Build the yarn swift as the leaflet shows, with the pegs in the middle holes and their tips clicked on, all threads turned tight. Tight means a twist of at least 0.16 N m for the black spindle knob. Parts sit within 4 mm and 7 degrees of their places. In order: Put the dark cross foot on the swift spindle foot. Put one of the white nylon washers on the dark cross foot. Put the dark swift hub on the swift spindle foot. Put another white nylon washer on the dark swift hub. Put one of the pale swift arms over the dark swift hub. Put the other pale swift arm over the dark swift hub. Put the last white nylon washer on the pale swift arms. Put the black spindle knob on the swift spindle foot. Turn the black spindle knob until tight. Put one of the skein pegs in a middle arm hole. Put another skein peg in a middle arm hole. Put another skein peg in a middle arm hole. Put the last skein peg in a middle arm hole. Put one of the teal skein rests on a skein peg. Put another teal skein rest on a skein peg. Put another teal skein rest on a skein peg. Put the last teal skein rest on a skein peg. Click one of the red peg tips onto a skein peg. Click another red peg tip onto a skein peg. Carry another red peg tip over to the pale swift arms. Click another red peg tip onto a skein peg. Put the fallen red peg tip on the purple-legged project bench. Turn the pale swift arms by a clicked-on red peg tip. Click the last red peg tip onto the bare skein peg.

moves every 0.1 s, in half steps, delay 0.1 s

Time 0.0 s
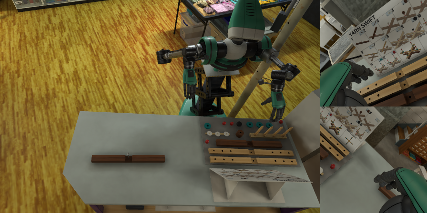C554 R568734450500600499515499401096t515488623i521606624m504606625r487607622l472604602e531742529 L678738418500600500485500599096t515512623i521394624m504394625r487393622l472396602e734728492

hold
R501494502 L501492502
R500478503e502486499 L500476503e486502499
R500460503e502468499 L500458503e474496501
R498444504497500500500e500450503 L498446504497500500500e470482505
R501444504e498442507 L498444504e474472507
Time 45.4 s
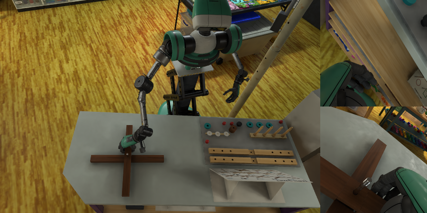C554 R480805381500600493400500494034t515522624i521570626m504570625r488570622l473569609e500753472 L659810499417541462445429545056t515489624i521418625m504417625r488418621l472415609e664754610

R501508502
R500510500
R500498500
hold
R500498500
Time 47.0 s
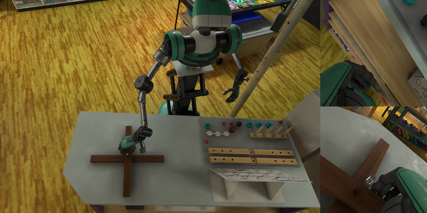C554 R480807381501600494400500491034t515522624i521570626m504570625r488570622l473569609e500754473 L659810500417541462445429545056t515489624i521418625m504417625r488418621l472415609e664754610

R503500503500510500500
R498500501
R497500500500504500500
R496500498498500501500
R497498497498496501500
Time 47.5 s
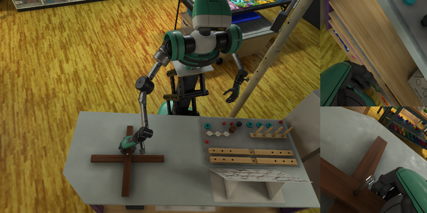C554 R480808382500600494400500497034t515522624i521570626m504570625r488570622l473569609e501754472 L659810499417541462445429545056t515489624i521418625m504417625r488418621l472415609e664754610

R497498497500494500500
R500500500
R501502502
R503502500
R502500499
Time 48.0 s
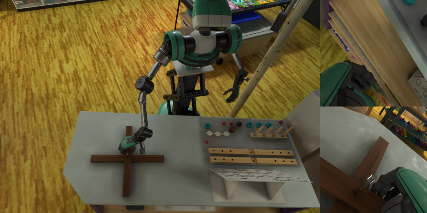C554 R479808381500600494400500494034t515522624i521570626m504570625r488570622l473569609e501754472 L659810499417541462445429545056t515489624i521418625m504417625r488418621l472415609e664754610

hold
hold
Rt500535487i499481494m501492498r500495499l500498500
Rt500511498i500494499m500497500r500499500l500499500
Rt500499500i500501500m500501500r500501500l500501500
Rt500499500i500501500m500501500r500502500l500502500
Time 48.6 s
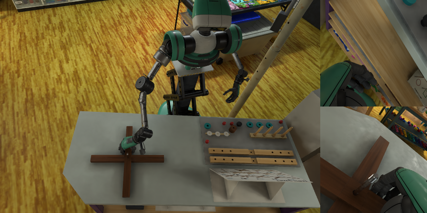C554 R480809381500600494400500494036t515520625i521571626m504571626r488570622l473570609e501754472 L659810499417541462445429545056t515489624i521418625m504417625r488418621l472415609e664754610

Rt500499500i500502500m500502500r500502500l500503500
Rt500499500i500502500m500502500r500503500l500503500
R501496502t500494499i500506499m500506499r500506500l500507500
R501490502t500491499i500510499m500511499r500511500l500511500
R500468500t500493500i500507500m500509500r500508500
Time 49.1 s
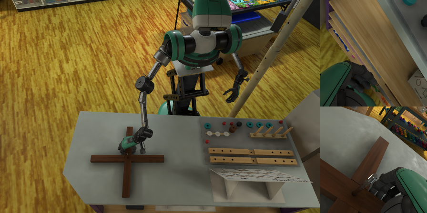C554 R480808381500600493400500494045t515516624i521576625m504575625r488576622l473576609e501754472 L659810500417541462445429545056t515489624i521418625m504417625r488418621l472415609e664754610

R498448501t500498500m500504500r500504500
R498442501m500499500
R500454500
R500474500t500501500
hold
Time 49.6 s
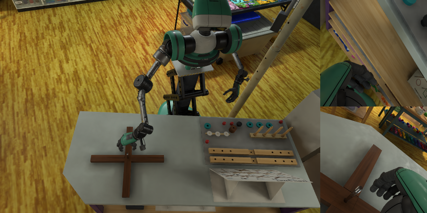C554 R480797381500600493400500494054t515512624i521581626m504581625r488582622l473583609e499752472 L659810500417541462445429545056t515489624i521418625m504417625r488418621l472415609e664754610

R500500500
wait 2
Rt500498501i500503501m500502501r500499499
Rt500490501i501511501m501508501r500485495l501493500
Rt500482500i502519499m502517501r501465478l503474493
Rt500479498i502519498m502521500r502462458l506459474
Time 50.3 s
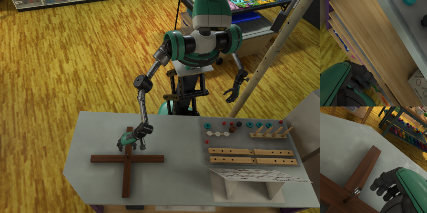C554 R480796381500600493400500494072t515503625i522592627m505589626r488565615l474573609e499752472 L659810500417541462445429545056t515489624i521418625m504417625r488418621l472415609e664754610

Rt500484498m502518499r502474455l505464455
Ri501507499m501510499r501491469l503482460
Rl501496478
hold
R504500502500496500500t500502501i500498501m500497500r500501496l500501496
